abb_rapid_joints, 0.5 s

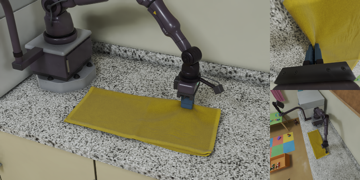R joints -5 68 -23 65 28 51 -22, 525 -69 52, 0 0 -100, 0 -100 0, 5. Camera 736 -1014 750, -33 76 -56, 92 39 -1
MoveAbsJ [-5.0,68.4,-23.2,65.2,27.9,51.3,-22.3], vmax, fine, tool0;
g_MoveTo 4.7;

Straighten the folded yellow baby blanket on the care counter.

MoveAbsJ [-6.4,67.1,-23.4,66.3,27.6,51.7,-21.1], vmax, fine, tool0;
g_MoveTo 0.0;
